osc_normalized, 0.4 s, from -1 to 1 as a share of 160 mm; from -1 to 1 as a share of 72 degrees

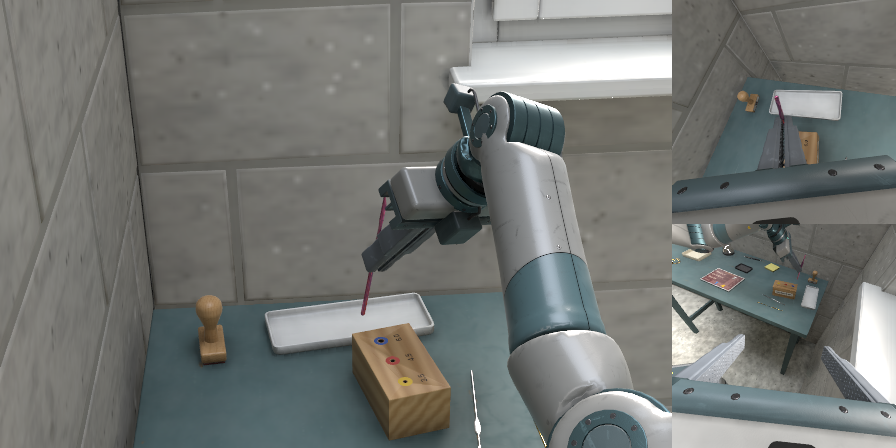R 604 -139 296, 23 75 -63, 96 -30 0, 128. L 802 360 156, 65 10 -76, -14 -96 -24, 3. Camera -2 1053 784, 69 -54 -48, -63 -78 -2

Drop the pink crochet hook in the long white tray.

[0.002, -0.001, -0.001, 0.000, 0.000, 0.000, -1.00, 0.320, -0.115, -0.133, 0.465, 0.178, -0.333, 1.00]
